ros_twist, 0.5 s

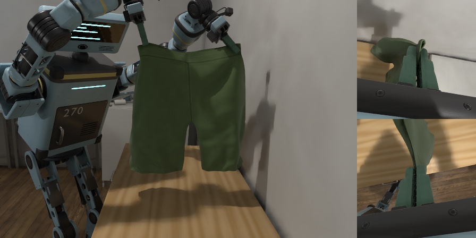R 467 11 1378, 25 18 -95, 64 -77 2, 3. L 717 227 1368, 69 19 -70, 53 -79 31, 4. Base. Camera 1153 -718 1370, -56 79 -26, 80 59 6

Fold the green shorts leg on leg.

right_twist: {linear: {x: 0.000, y: 0.000, z: 0.000}, angular: {x: 0.00, y: 0.00, z: 0.00}}
right_gripper: {position: 0.005}
left_twist: {linear: {x: 0.000, y: 0.000, z: 0.000}, angular: {x: 0.00, y: 0.00, z: 0.00}}
left_gripper: {position: 0.005}
cmd_vel: {linear: {x: -0.071, y: 0.089}, angular: {z: 0.003}}
